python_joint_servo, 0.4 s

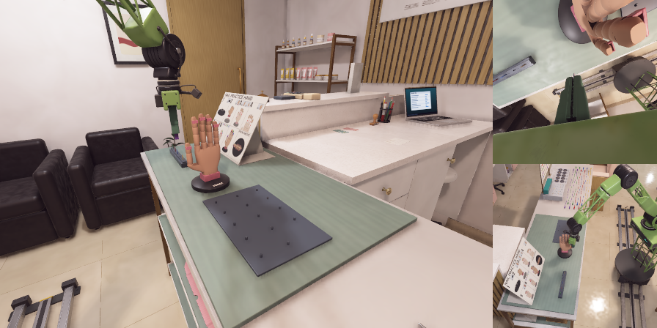R joints -5 38 97 0 45 -135, 877 75 187, 0 0 -100, -64 -77 0, 0. Torso joints 690. Base. Camera 399 -492 362, 79 49 -37, 52 -85 -3
arm.servo_j([-0.091, 0.669, 1.694, 0.003, 0.779, -2.364])
arm.gripper.move(0.000)
torso.move(0.690)
base.move(0.000, 0.000, 0.000)

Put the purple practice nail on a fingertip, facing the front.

arm.servo_j([-0.016, 0.628, 1.733, -0.006, 0.783, -2.723])
